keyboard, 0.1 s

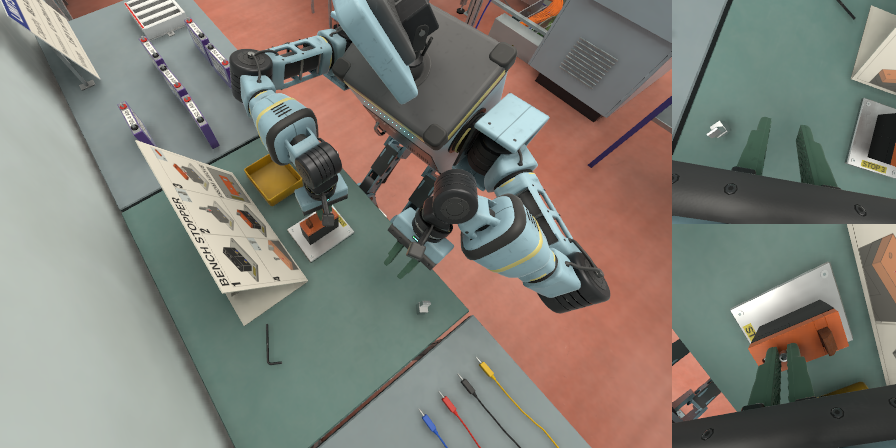R -41 712 359, 0 100 -1, -91 0 -42, 9. L 119 638 196, -34 89 -30, -67 -1 74, 28. Base. Camera 810, -1 91 42, 100 1 0

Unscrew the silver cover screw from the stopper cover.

R> q12 x9
